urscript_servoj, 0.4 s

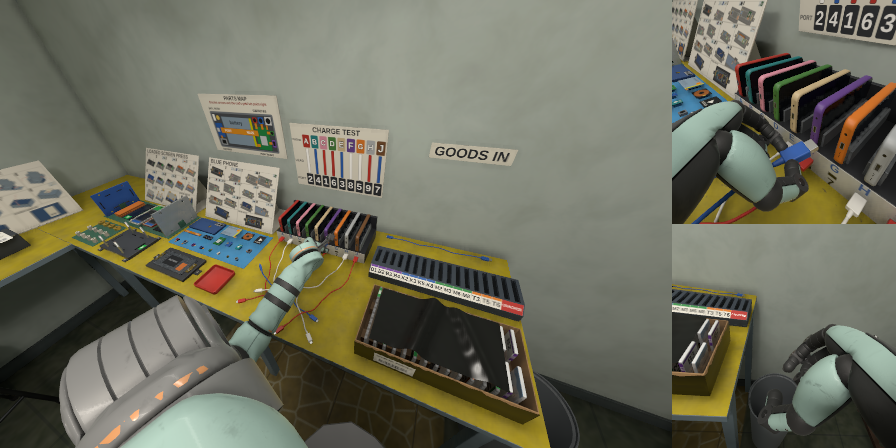R joints -6 63 6 128 88 -64 60, 381 -285 1014, 2 57 -82, 100 -3 0, 14, tips 14 21 91, 14 58 92, 6 37 62. L joints 2 21 18 106 11 -74 116, 459 506 912, 71 -3 -71, -4 -100 0, 5, tips 16 -26 90, 15 -50 91, 6 -38 52. Torso joints 318. Base. Head 43 35. Camera 84 60 1461, 56 56 -61, 69 -73 -4
servoj([-0.1059, 1.0927, 0.1017, 2.2384, 1.5361, -1.1125, 1.0499]) # right
rq_move(212) # right
set_thumb([0.014, 0.021, 0.091]) # right
set_index([0.014, 0.058, 0.092]) # right
set_middle([0.006, 0.037, 0.062]) # right
servoj([0.0306, 0.3630, 0.3089, 1.8467, 0.1870, -1.2898, 2.0236]) # left
rq_move(238) # left
set_thumb([0.016, -0.026, 0.090]) # left
set_index([0.015, -0.050, 0.091]) # left
set_middle([0.006, -0.038, 0.052]) # left
set_torso([0.318])
set_base([0.000, 0.000, 0.0000])
set_head([0.7577, 0.6176])

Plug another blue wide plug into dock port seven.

servoj([-0.1067, 1.0912, 0.1012, 2.2374, 1.5363, -1.1115, 1.0474]) # right
servoj([0.1521, 0.2688, 0.2591, 1.6071, -0.0923, -1.3051, 2.2113]) # left
rq_move(255) # left
set_thumb([0.018, -0.045, 0.080]) # left
set_index([0.019, -0.033, 0.080]) # left
